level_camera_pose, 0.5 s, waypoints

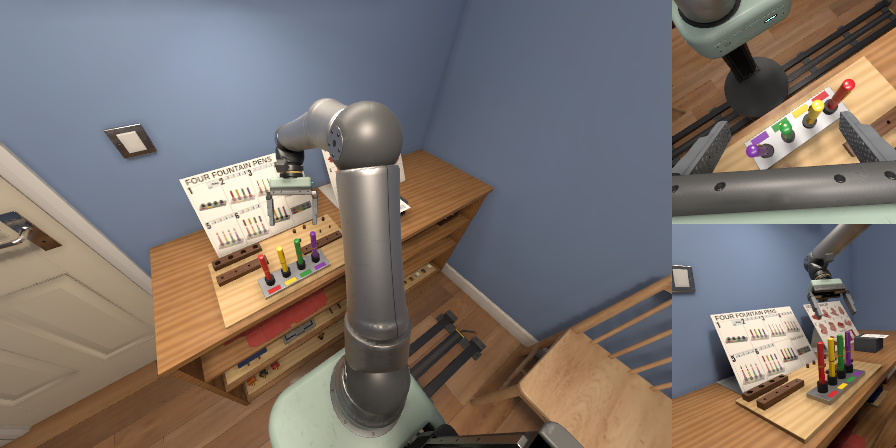R -121 450 453, 2 80 -60, -100 0 -4, 110. Base. Camera 690, 0 71 70, 100 0 0
R470613363502580440400500496110 B500500500

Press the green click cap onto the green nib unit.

R470611363502582443400500496110
